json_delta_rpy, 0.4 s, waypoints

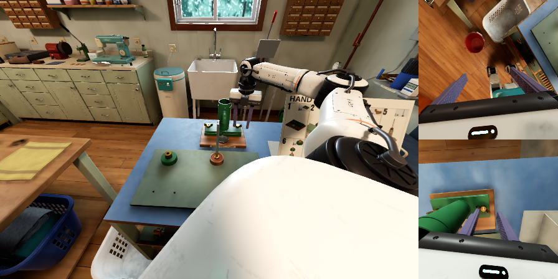R 341 -653 78, -1 0 -100, -94 -33 1, 51. L 337 159 288, 0 0 -100, 0 -100 0, 128. Base. Head -55 40. Camera 119 -69 494, 44 -63 -64, -82 -58 0

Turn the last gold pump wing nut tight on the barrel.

{"right": {"position": {"x": 0.0, "y": -39.6, "z": -0.5}, "rotation": {"roll": -0.3, "pitch": -0.4, "yaw": -0.1}}, "left": {"position": {"x": 0.4, "y": -0.4, "z": -0.3}}, "base": {"forward": -0.1, "left": 0.0, "turn_left": 0.0}}
